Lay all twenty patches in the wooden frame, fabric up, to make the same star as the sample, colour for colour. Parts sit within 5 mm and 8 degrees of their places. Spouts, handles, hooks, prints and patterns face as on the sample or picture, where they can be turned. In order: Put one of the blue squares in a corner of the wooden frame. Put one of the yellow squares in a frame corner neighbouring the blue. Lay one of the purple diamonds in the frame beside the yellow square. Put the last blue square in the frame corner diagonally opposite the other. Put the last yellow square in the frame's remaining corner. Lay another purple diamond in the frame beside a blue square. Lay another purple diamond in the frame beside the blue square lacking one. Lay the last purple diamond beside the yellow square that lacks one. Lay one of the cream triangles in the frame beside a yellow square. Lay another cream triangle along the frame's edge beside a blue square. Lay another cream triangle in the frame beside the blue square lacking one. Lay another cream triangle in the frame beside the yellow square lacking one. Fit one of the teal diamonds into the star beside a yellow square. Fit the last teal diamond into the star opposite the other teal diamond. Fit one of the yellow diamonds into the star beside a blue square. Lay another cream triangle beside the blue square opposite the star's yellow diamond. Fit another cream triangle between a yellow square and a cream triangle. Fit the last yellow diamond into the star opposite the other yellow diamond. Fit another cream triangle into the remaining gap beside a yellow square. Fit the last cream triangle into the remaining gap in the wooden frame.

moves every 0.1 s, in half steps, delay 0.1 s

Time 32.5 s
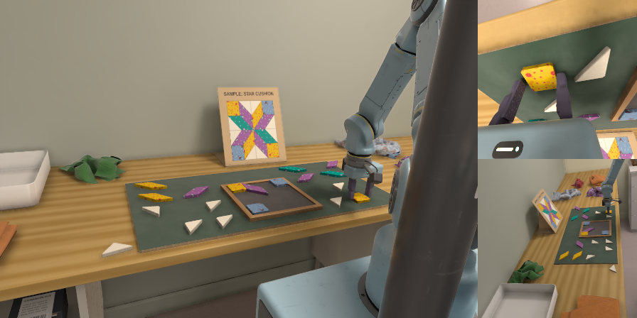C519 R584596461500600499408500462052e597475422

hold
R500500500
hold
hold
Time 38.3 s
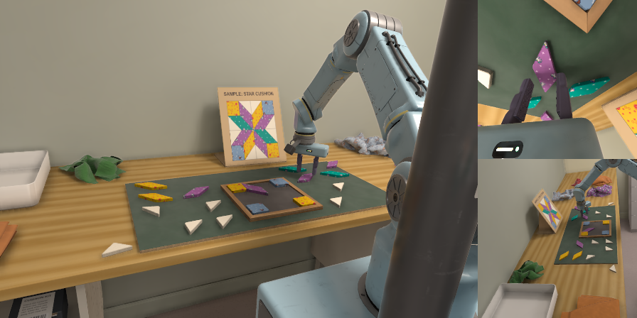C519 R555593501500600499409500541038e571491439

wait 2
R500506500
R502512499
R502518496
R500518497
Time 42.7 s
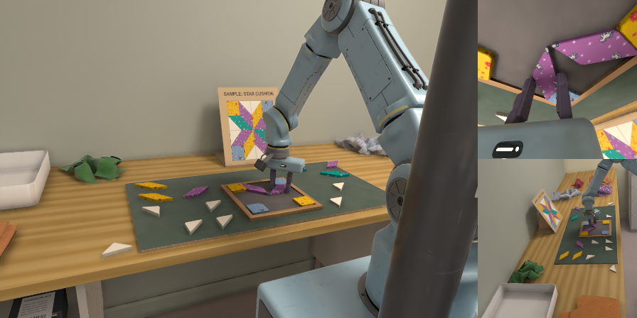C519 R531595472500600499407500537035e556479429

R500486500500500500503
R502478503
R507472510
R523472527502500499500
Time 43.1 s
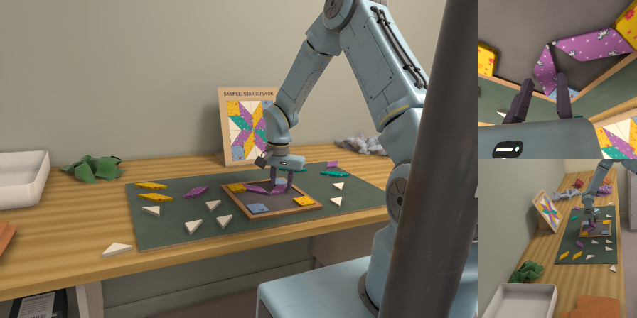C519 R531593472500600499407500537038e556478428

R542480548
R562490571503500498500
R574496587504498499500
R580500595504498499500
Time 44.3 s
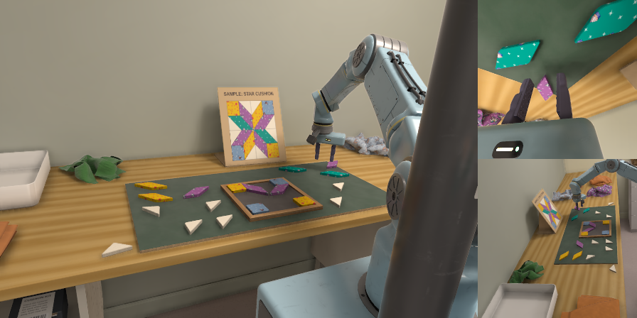C519 R576588524502600507406500535038e580504446

R546516553
R527516532503500500500
R513516517
R505512506
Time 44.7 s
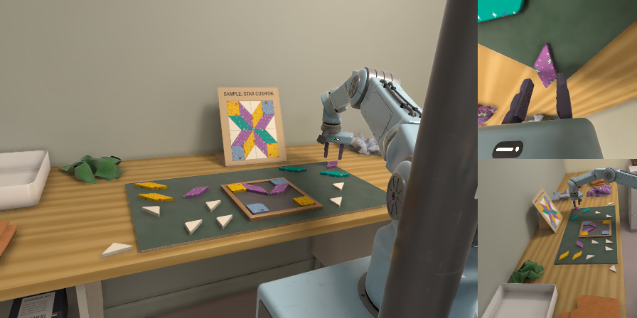C519 R586591535503600508406500534038e582521452

R498508501
hold
hold
R500500500
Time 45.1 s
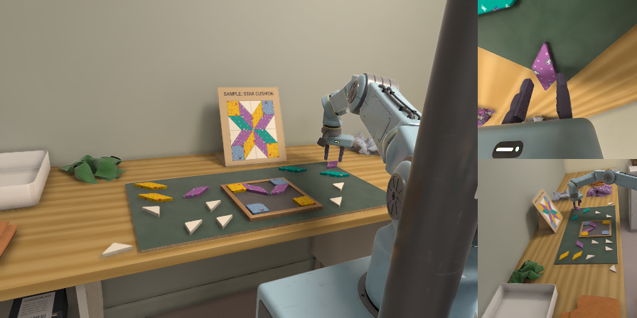C519 R586593536503600509406500534038e582524452

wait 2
R502504499
R503510498
R504516499
R503518500
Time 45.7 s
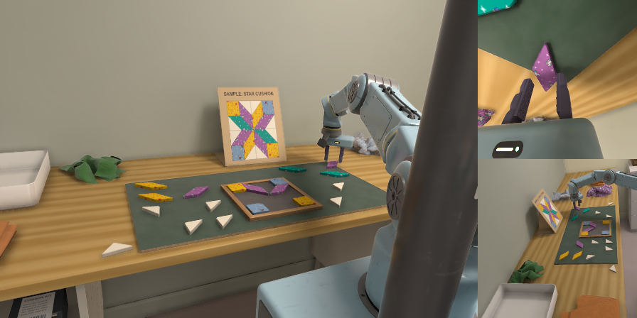C519 R586594536503600509406500534038e582524452

R500514500
R500508500500500500493
R500504500
hold
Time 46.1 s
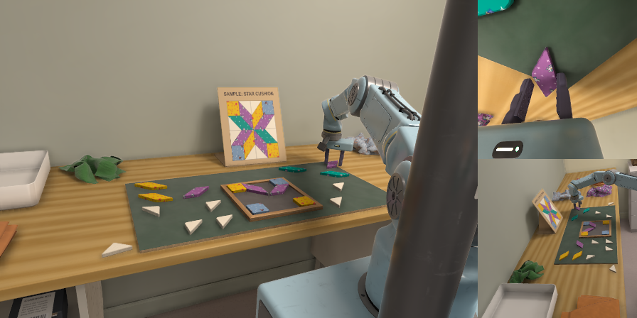C519 R587597536503600509406500534037e583525453

hold
R500500500500500500497
hold
hold
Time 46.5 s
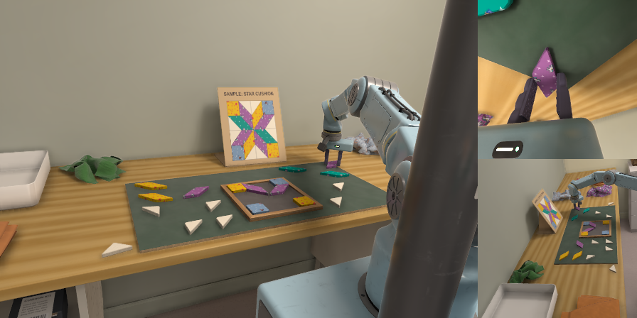C519 R587597536503600509406500534032e583525453

R500496500
R500486500
R499474498
R496464495
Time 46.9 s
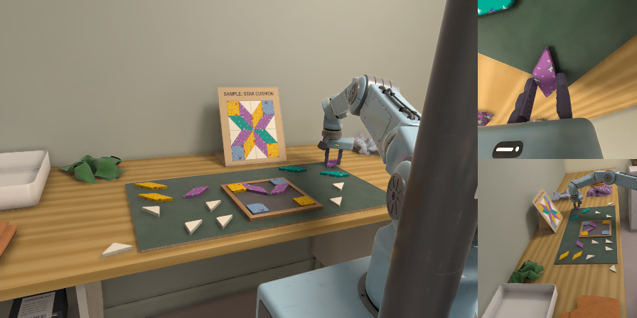C519 R587595536503600509406500534032e583525453

R484464482
R465468461
R449478443
R439490430500502500500e486412465
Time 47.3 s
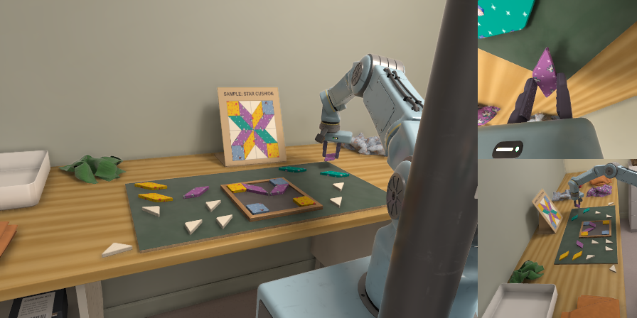C519 R581588530503600509406500534032e582513449

R432498424e481420465
R422498414e468422461
R417500407499500498500e460430460
R417502405499502498500
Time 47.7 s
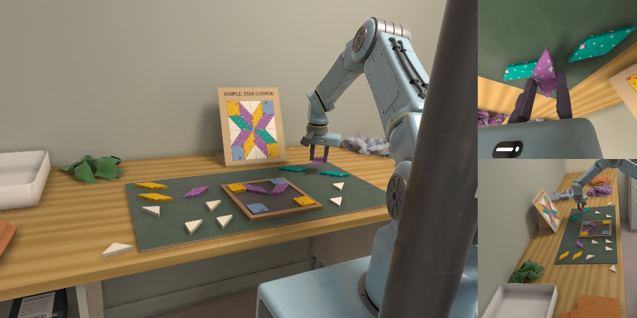C519 R566587512503599510406500535032e577494441

R416500403
R418500406
R418502406
R417502405498502501500
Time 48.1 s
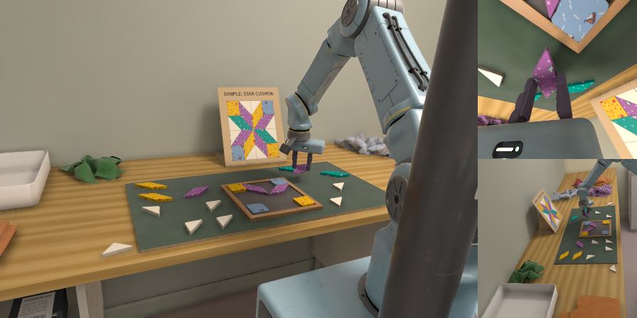C519 R547587491504599509407500536032e566481432

R416500403
R417500405
R418500409
R419504411499502498500
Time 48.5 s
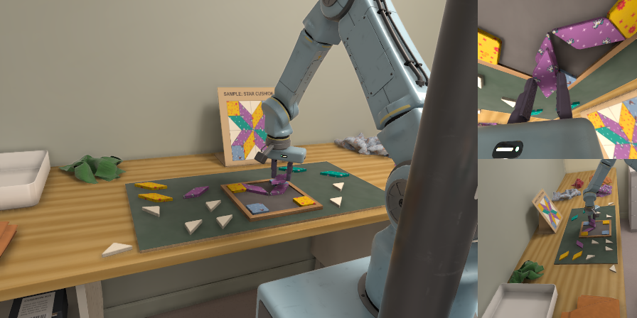C519 R529587470503600509407500537032e553473422

R430508418
R443512435e459494476
R463516458
R480518477
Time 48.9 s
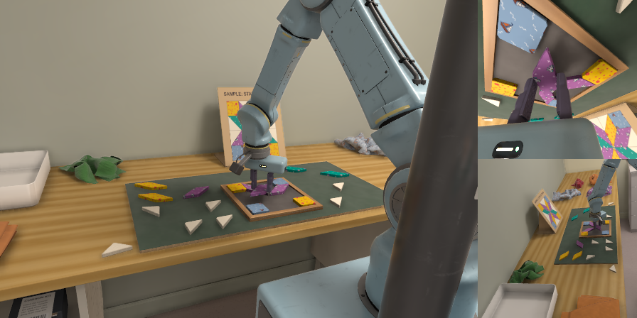C519 R515589454504599509407501538032e541470414

R494516492
R500510500
R500506500
R500502500
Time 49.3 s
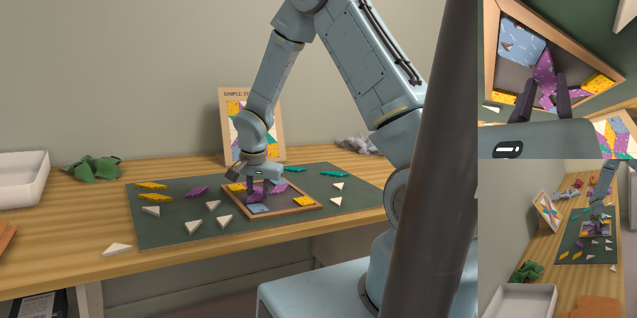C519 R513592452504600509407501538032e537471414

hold
hold
R500502500
R500504500
R500512500
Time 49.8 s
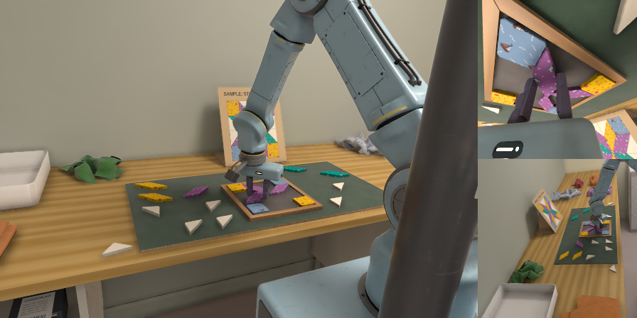C519 R513593452504600509407501538032e537472414

R500518500
R500514500
R500504500500502500510
R500500500500502500503
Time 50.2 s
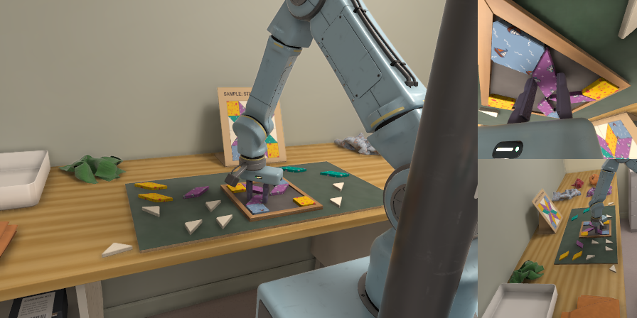C519 R513595452504600509407501538032e536473416

hold
R500494500
R500486500500500500504
R498478501
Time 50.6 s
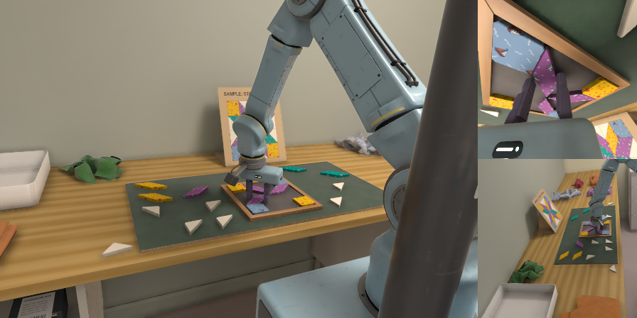C519 R513594452504600509408501539035e536473415

R491474504
R472474509498500501500
R451478515497500502500
R428488525496498501500
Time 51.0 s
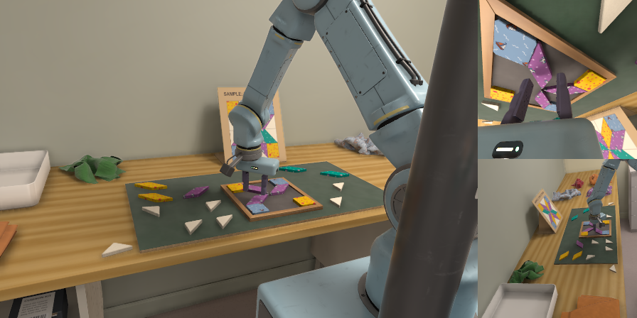C519 R509589454504600508408500539039e537471413

R412496527494498502500
R405500530494500502500
R406500532495500504500
R405504530495500504500
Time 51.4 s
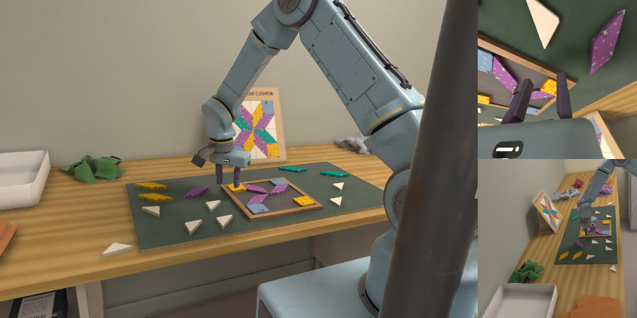C519 R490588460503600504408501538039e531478417

R413508528495500504500
R429514522495500504500
R451516515497500502500
R473516508
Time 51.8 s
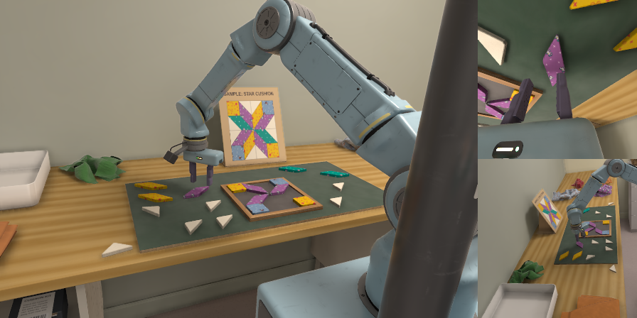C519 R472590465500600500408500538039e522489422

R490516503
R500510503
R501506502
hold
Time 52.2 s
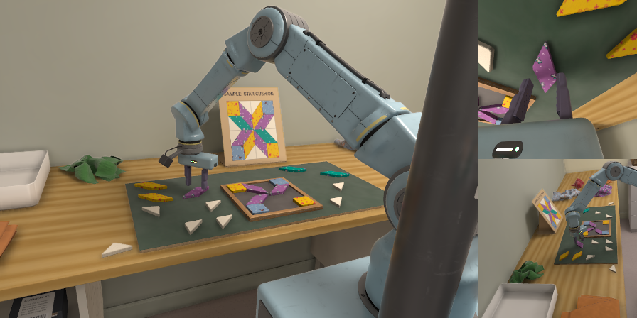C519 R470593466500600500407500538039e519493423

hold
R500500500
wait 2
R502506499
R502512499
R502516499
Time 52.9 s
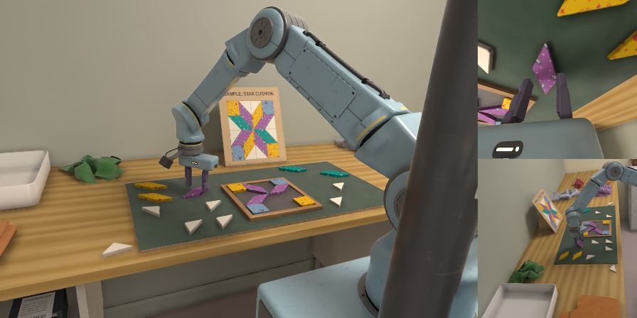C519 R470594466500600500407500538039e519493423

R502516499
R502512499
R500506500500500500491
hold
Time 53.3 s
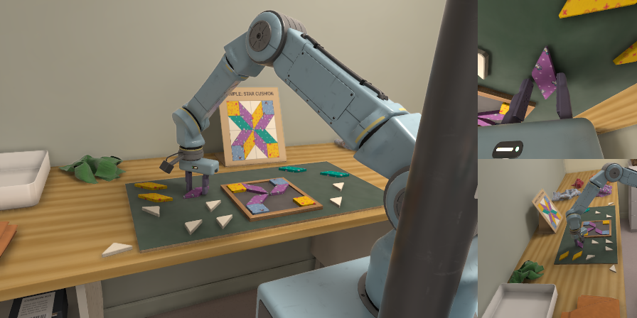C519 R470597466500600500408500538039e518495424

hold
R500500500500500500497
hold
hold
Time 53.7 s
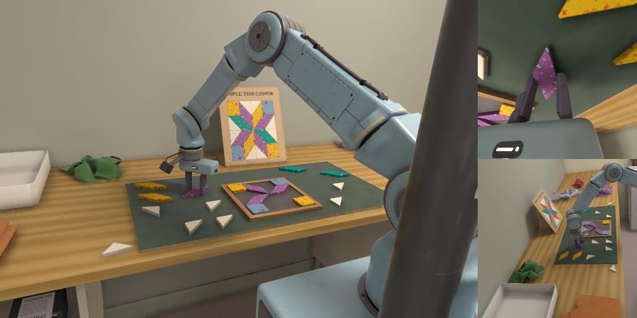C519 R470597466500600500408500538032e518495424

hold
R500492500
R500482500
R504470499500502500500e512484499
R510464500500506500500
R529466495500520500500
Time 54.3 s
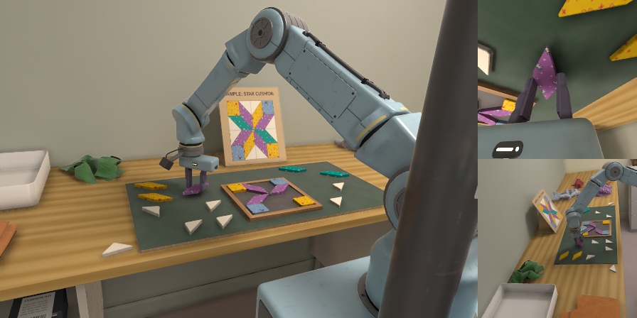C519 R471593466500600500408500539032e520493423

R548474491500534500500
R572484488499548498500
R589494488499560498500
R597498486500566500500
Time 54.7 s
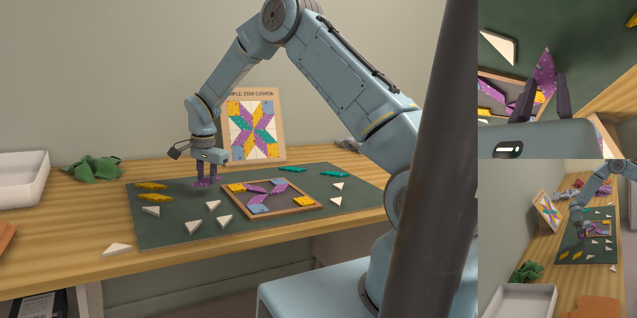C519 R481587464500600500420500560032e525484420

R602500485500568500500
R601500484500568500500
R602500485500568500500
R600500486500566500500
